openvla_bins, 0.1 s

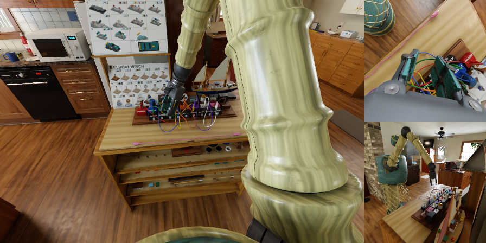R -76 -62 796, -35 79 51, -61 -60 52, 41. Base. Head -29 39. Camera 620, 0 -77 -64

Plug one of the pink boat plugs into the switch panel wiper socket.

114 138 121 124 126 136 102 128 128 128 128 128
